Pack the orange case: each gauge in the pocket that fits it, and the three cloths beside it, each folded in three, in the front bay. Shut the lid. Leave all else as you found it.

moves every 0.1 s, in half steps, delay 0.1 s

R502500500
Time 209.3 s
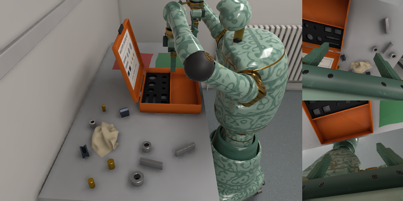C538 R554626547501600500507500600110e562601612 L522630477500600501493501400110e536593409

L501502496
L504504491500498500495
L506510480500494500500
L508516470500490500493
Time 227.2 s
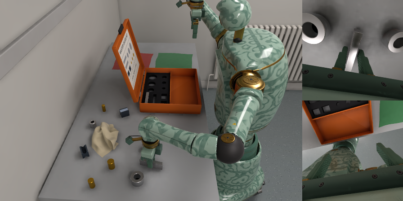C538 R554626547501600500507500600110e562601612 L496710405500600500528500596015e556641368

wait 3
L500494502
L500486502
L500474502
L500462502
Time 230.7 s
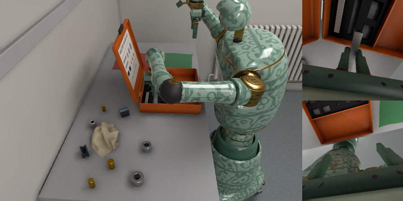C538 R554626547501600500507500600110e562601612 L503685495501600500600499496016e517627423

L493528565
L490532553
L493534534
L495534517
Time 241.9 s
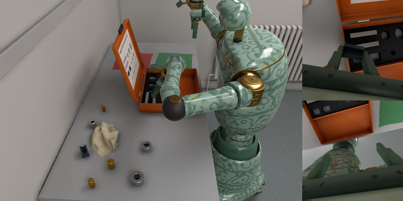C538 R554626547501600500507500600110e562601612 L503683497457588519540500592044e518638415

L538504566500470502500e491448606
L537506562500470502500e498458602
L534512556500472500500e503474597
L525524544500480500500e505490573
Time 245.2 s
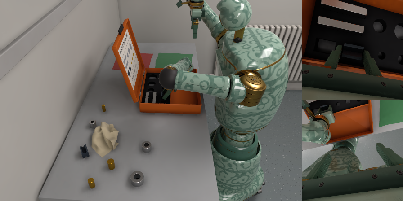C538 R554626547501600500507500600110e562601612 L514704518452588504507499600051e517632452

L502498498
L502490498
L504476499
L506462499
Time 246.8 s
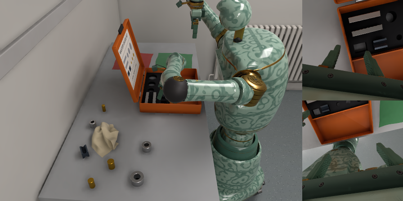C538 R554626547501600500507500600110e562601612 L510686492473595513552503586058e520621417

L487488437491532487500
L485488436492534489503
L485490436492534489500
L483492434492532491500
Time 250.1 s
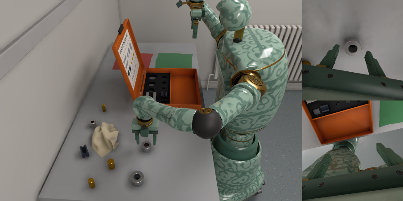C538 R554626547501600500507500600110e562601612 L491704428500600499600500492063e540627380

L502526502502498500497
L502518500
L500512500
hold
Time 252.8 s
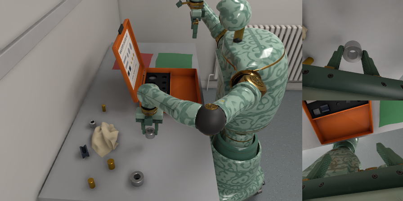C538 R554626547501600500507500600110e562601612 L497690433500600500599500489043e543622380

L555472552500512500500e495478513
L553474550502512498500e493482514
L548478545502510498500e493482514
L538480537500508500500e492486512
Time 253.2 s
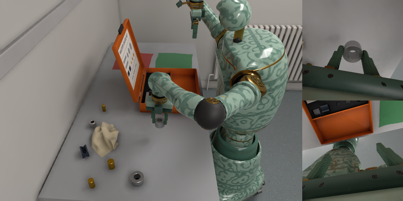C538 R554626547501600500507500600110e562601612 L507685444500600500598500481043e542617382

L530484529500506500500e491492514
L522490520e494494509
L515494511502504500500
L507496505
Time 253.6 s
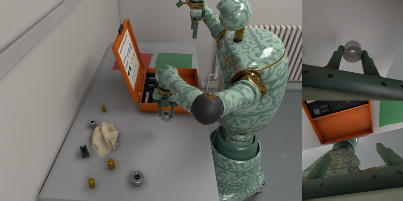C538 R554626547501600500507500600110e562601612 L514682450500600500597500476043e540615384

L502496502
hold
hold
B500500499
B500500492
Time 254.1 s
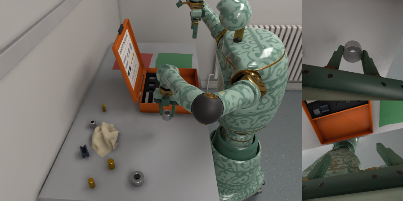C538 R554626547501600500507500600110e562601612 L515681451500600500597500475043e540615384

B501500479
B501500465
B502500451
B502500440
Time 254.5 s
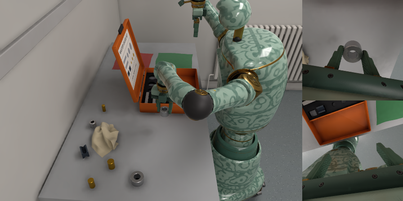C538 R557626552501600500515500599110e569601616 L511681459500600501595500468043e534615389

B502500431
B502500426
B503500424
B503500427
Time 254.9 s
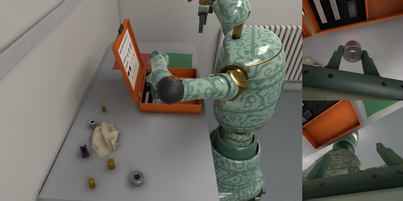C538 R569626565501600500534500594110e592601624 L506681482500600500586500449043e515615408

B503500432
B502500441
B501500452
B501499465
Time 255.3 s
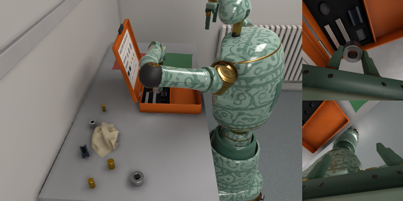C538 R582626574501600499551500586110e617601628 L504681505500600500575500434043e498615432

B501500480
hold
hold
hold
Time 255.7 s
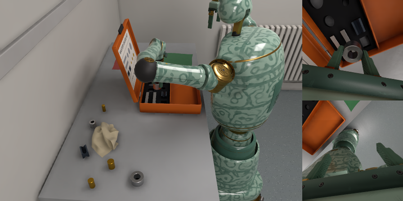C538 R586626576501600499555500583110e626601628 L505681511500600500572500431043e494615440

hold
hold
hold
hold
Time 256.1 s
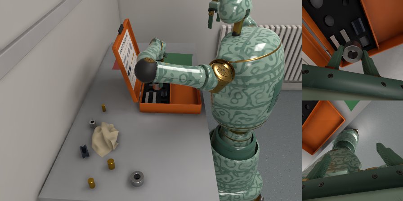C538 R586626576501600499555500583110e625601628 L505681511500600500572500431043e494615440

hold
hold
L501498504
L500498510
L498500519500502500500
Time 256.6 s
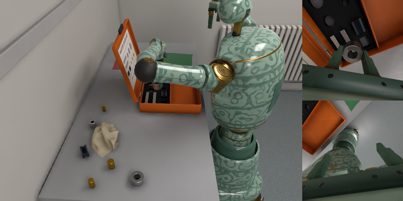C538 R586626575501600500555500583110e625601628 L505681511500600500572500431043e494615440

L493500528
L492500540500502500500
L492502549500504500500
L489504557500506500500
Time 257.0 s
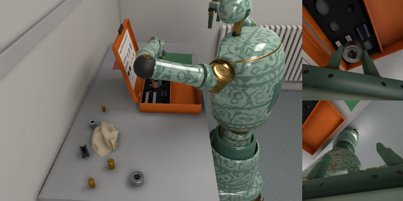C538 R586626575501600500555500583110e625601628 L503682518500600500571500430043e493615447

L486504564
L487504568502504502500
L488502570502506502500
L487502568
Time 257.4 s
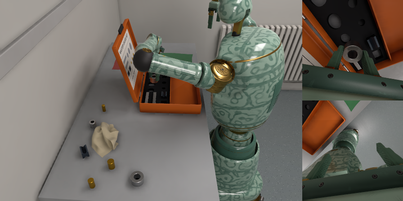C538 R586626576501600500555500583110e625601628 L500684532500600500568500427043e492615460

L485504568500504502500
L486512562500504502500
L488518553500504500500
L493528538502504500500
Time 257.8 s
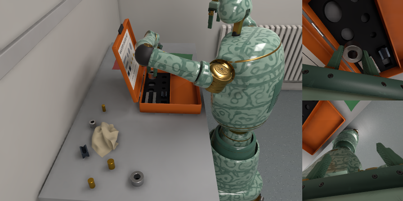C538 R586626576501600500555500583110e625601628 L498686545500600500566500425043e493616474

L497536523
L498540509
L500538502
L500532500
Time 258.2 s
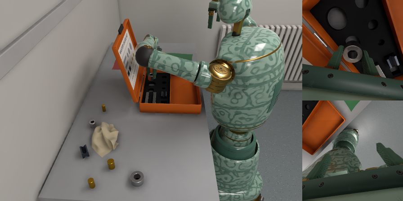C538 R586626576501600500555500583110e625601628 L497694550500600500565500424043e493621480

L502528500
L502518498
L502512498
hold
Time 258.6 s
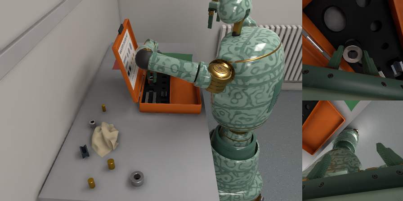C538 R586626576501600499555500583110e625601628 L497700550500600500565500424043e492625481

hold
hold
L502498500
L502502500
L502506500
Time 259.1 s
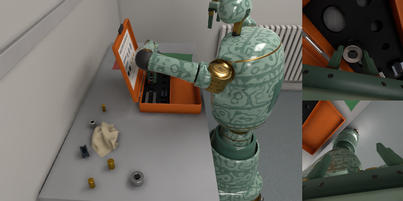C538 R586626576501600499555500583110e625601628 L497700550500600500565500424043e492626481

L500508500
L500510500
L502512500
L502512500
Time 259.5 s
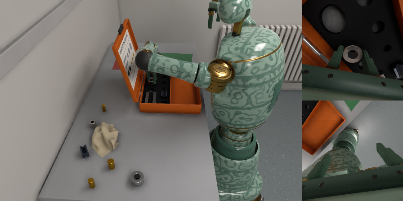C538 R586626576501600499555500583110e625601628 L497703550500600500565500424043e492627481

L502510500
L500506498
L500502498
L502500500
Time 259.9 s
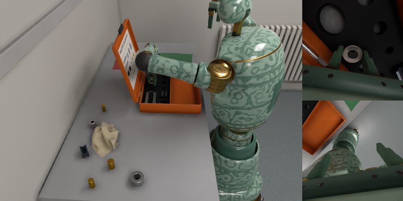C538 R586626576501600499555500583110e625601628 L497705550500600500565500424043e492628481

L502498500
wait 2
L502500500500500500510
L502500500500500500508
hold
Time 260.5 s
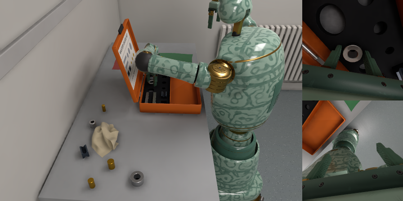C538 R586626576501600499555500583110e625601628 L497705550500600500565500424053e492629481

hold
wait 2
L500492498
L500484498
L502470500
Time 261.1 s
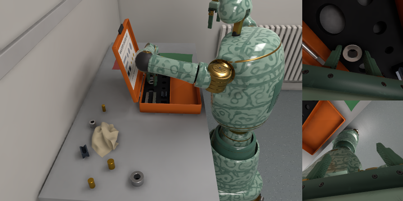C538 R586626576501600499555500583110e625601628 L497705550500600500565500424051e492628481

L502456500
L501444494
L501440485
L503448465498498500500
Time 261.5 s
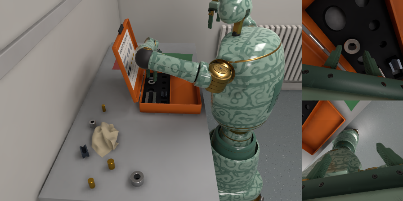C538 R586626576501600499555500583110e625601628 L497695549500600501565500424051e492624480

L501460443498496500503
L500474420500494500500
L499486406500492500500
L498492400500492500500
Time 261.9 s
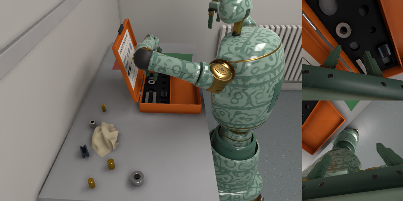C538 R586626576501600499555500583110e625601628 L497688536500600501567501426054e491618468

L500494400498494498504
L500492400498494498500
L500492400498492498500
L500494400498492500500
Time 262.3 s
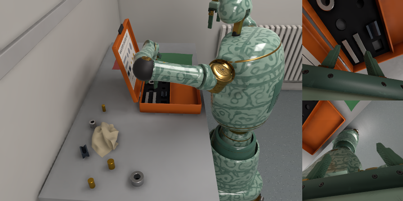C538 R586626576501600499555500583110e625601628 L497686516500600501571501430058e492618447

L500494400498492500504
L498494400498492498500
L498492400498492498500
L498494400498492500500
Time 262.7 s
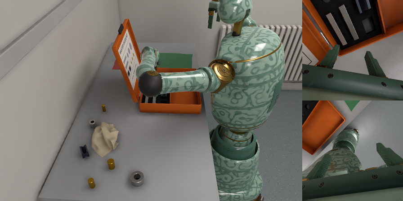C538 R586626576501600499555500583110e625601628 L496685495500600501575500434062e498621426

L496494401498492500504
L494496401498492500500
L492498402498492498500
L488498400498490498500
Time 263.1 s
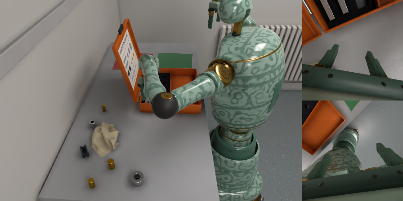C538 R586626576501600499555500583110e625601628 L495684475500600501578501438066e510630406

L486500401498490500503
L486500401498490500500
L488500400496488501500
L486500401496488501500
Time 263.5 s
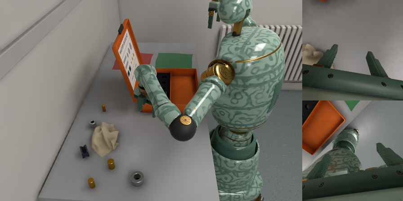C538 R586626575501600499555500583110e625601628 L492684454500600502583501444069e525645394

L486500401498488498504
L486500401498490498500e560496474
L486500401498490500500e558486476
L486500401496490501500e553486479
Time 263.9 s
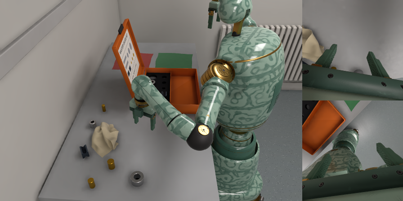C538 R586626575501600499555500583110e625601628 L489684434500600501587500450073e538649387

Re500500500 L486500401498488500503e546486485
L486500399498488500500e540486488
L486500399498490500500
L486500399498490500500
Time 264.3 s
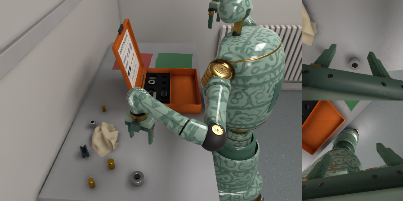C538 R586626575501600499555500583110e625601628 L486684414500600501591500458076e549647384

L486502401498490500503
L485504405498490500500
L487512415498490500500
L492528438498492500500
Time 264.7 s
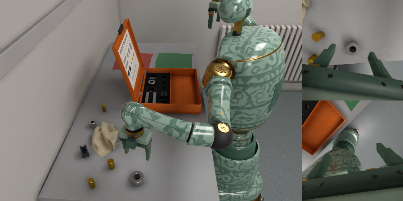C538 R586626575501600499555500583110e626601628 L483685394500600501593500464079e553644383

L496544462
L498550482
L501546494
L500534498e500518502
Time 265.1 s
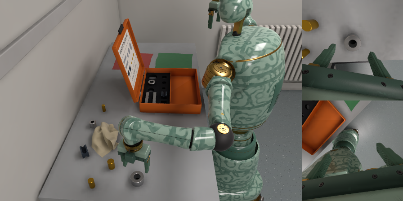C538 R586626575501600499555500583110e626601628 L482694387500600501594500466079e554645383

L500520500498500500500
L500510500
hold
hold
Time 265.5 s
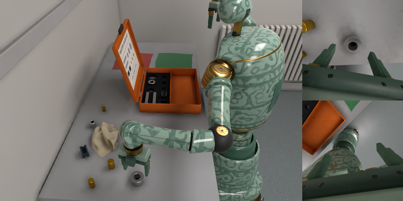C538 R586626575501600500555500583110e625601628 L482698387500600500594500466079e554648383

hold
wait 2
L502502500
L502508500500500500497
L500516500
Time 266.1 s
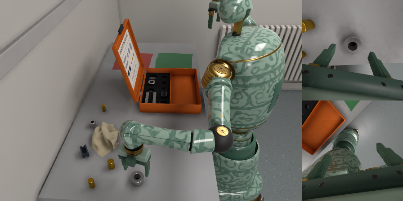C538 R586626575501600500555500583110e625601628 L482698387500600500594500466079e554648383

L500524498500500500497
L500530498
L502534498
L502534498e502518502
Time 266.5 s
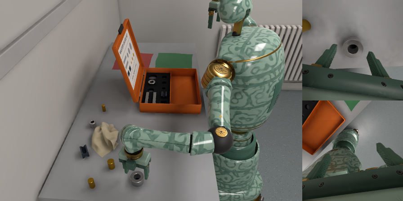C538 R586626575501600500555500583110e625601628 L482704387500600500594500466073e554649383

L502528498500500502497e502518502
L500518498e501514504
L502510500
L502504500
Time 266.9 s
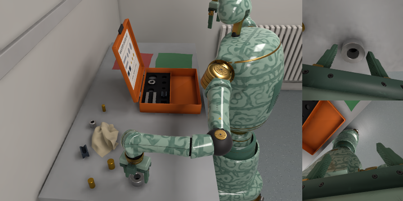C538 R586626575501600499555500583110e625601628 L482709387500600500594500466070e554652383

hold
L500500500
hold
hold
hold
L500500500
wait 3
L500500500500500500460
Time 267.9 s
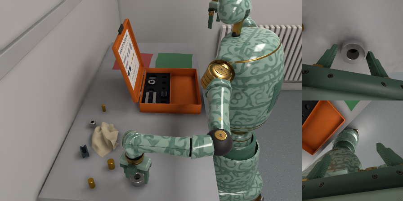C538 R586626575501600500555500583110e625601628 L482710387500600500594500466070e554653384

L500500500500500500460
L500498500500500500460
L500498500500500500490
L500498502500500500490
L500498502500500500490
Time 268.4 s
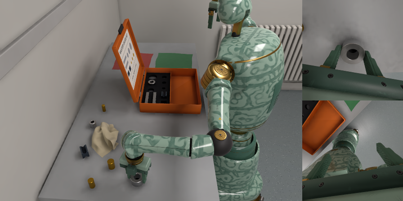C538 R586626575501600500555500583110e625601628 L482710387500600500594500466054e554652384

hold
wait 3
L502492500
L502486500
L502474502
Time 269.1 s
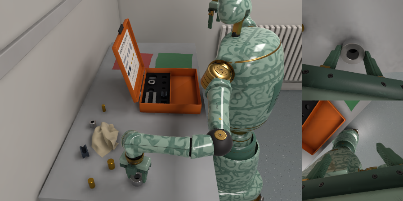C538 R586626575501600500555500583110e625601628 L482709387500600500594500466054e554652384

L500464502
L503450504
L503440505e500484498
L504432509
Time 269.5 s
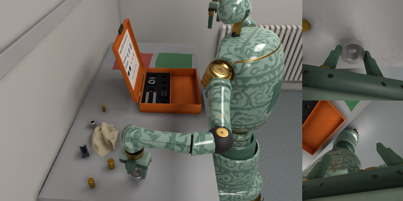C538 R586626575501600500555500583110e625601628 L483701387500600500594500466054e555649383

L503432514
L506438527500502498500
L508450541500504500500
L510466559500506500500e494494499
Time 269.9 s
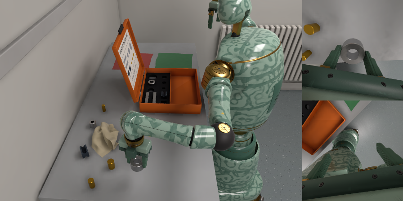C538 R586626575501600500555500583110e625601628 L483688391500600500594500465054e554644383

L510478571500508500500e490504502
L512488581500510500500e484508503
L513496585502510500500
L512494587502510500500
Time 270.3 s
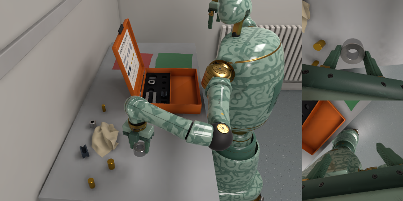C538 R586626575501600500555500583110e625601628 L486685407500600499592500460054e553645383

L514496587502510500500
L514496589500508500500
L512496589500508500500e457504511
L512496589502510500500e452506514
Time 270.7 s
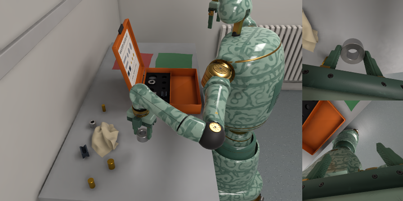C538 R586626575501600500555500583110e625601628 L488685425500600499589500454054e547644384

L514496587502510500500e448500517
L514496587500510500500e447490519
L512496589500510500500e442488526
L512496589502510500500
